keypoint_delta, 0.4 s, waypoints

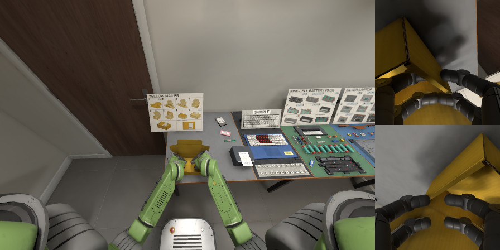R 80 744 374, -7 80 60, -80 31 -51, 18, tips 18 -17 131, 18 17 131, -18 17 131, -18 -17 131. L -63 769 376, -1 78 63, -87 -32 39, 6, tips 19 10 131, 18 -12 131, -18 -5 130, -18 7 130. Base. Camera 808, 0 75 66, 100 0 0

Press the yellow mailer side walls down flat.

R501484499499504495506500500t500500499i500499501m500500500 L498500500510502498499498501t500499499i500504499m500504499r500497499 B500500500
